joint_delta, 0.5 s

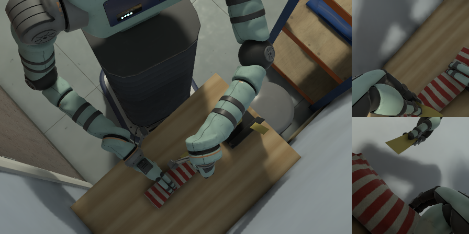R joints -3 18 -22 98 0 -14 27, 456 -147 38, 58 25 -77, 75 19 63, 49, tips 13 7 104, 18 69 105, 4 70 106. L joints 61 7 -49 73 87 -124 120, 448 -56 150, -47 -15 -87, -84 -22 49, 0, tips 12 -35 106, 18 -43 106, 4 -40 106. Torso joints 374. Base. Camera 533 -165 1335, -18 10 -98, 48 88 0

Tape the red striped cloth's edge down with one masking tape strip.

R483477517466451603466485t500518498i499487498m500492499 L527417442358420652428501t503476490i498516493m501509495 B500500500
